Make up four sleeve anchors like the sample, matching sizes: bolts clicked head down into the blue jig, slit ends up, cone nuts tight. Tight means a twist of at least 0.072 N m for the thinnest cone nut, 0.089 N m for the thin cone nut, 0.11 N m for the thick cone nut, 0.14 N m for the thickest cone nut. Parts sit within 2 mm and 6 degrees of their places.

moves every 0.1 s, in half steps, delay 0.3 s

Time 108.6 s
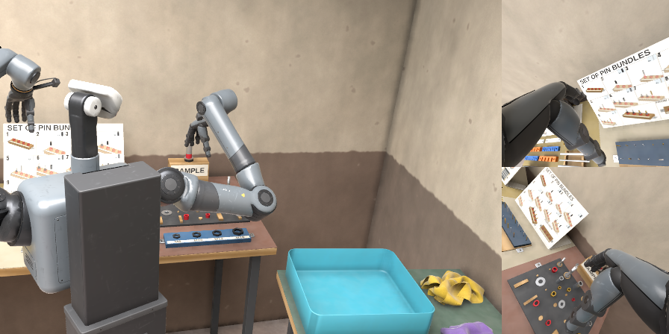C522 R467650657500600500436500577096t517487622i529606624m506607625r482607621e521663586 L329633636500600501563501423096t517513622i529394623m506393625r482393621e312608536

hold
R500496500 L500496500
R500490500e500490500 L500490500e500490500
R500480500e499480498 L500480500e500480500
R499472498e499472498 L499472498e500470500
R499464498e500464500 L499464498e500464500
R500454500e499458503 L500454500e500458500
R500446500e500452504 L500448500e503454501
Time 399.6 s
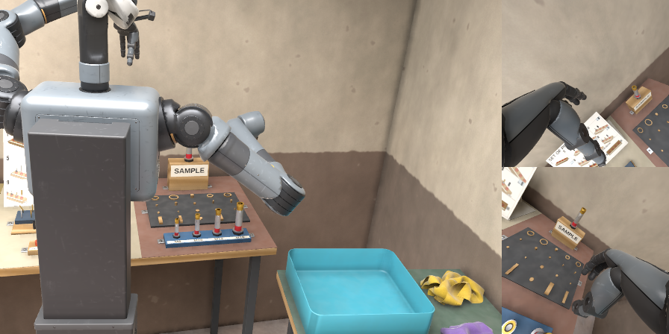C522 R502661648500600500479500598053t516512623i527581624m506581625r487540566e534633541 L408578666501600501513501401096t517513622i529394623m506393625r482393621e340554591

hold
hold
hold
hold
hold
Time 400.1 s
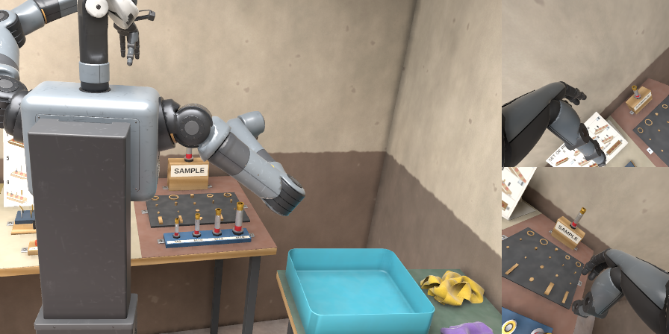C522 R502661648500600500479500598053t516512623i527581624m506581625r487540566e534633541 L408578666501600501513501401096t517513622i529394623m506393625r482393621e340554591

done
